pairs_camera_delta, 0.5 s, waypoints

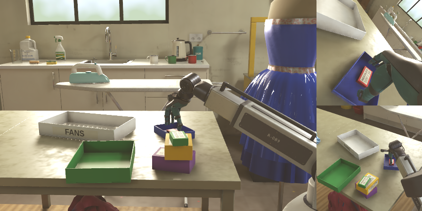R 64 87 1500, 1 98 22, -48 -19 85, 85, tips 15 -3 121, 21 94 122, 4 100 122, -13 95 120, -28 93 103. Camera 474, -1 -97 -23

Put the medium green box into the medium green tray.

position x=+0 y=-34 z=-178 rotation rx=-0.2 ry=-31.2 rz=-6.9 grip=-6 thumb thumb_x=+0 thumb_y=+4 thumb_z=+1 index index_x=+0 index_y=+1 index_z=+0 middle middle_x=+0 middle_y=-5 middle_z=+0 ring ring_x=+0 ring_y=+0 ring_z=+0 little little_x=+0 little_y=+0 little_z=-1
